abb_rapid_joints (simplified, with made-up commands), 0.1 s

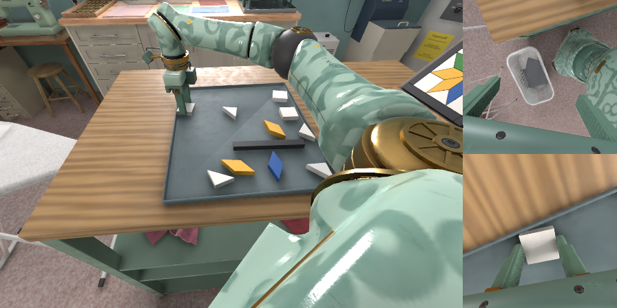R joints 98 49 -84 74 -131 116 -48, 582 -364 963, 0 0 -100, 57 -82 0, 46. L joints 136 27 -91 107 164 -116 -135, 385 76 1160, 1 -1 -100, -97 -26 0, 110. Torso joints 277. Base. Head -50 48. Camera 142 -61 1310, 43 -51 -74, -77 -64 0
T_ROB_R: MoveAbsJ [98.4,48.9,-84.1,73.9,-131.1,115.8,-48.2], v10, fine, tool0;
T_ROB_R: g_MoveTo 46.2;
T_ROB_L: MoveAbsJ [135.9,27.0,-90.6,107.3,163.7,-116.2,-134.6], v10, fine, tool0;
T_ROB_L: g_MoveTo 110.0;
Set_torso [277.1];
Set_base [0.0,0.0,0.0];
Set_head [-50.0,48.0];

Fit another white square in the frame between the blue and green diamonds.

T_ROB_R: MoveAbsJ [99.1,48.9,-84.3,73.9,-131.1,116.4,-48.6], v30, fine, tool0;
T_ROB_R: g_MoveTo 42.4;
Set_base [0.0,0.1,0.0];
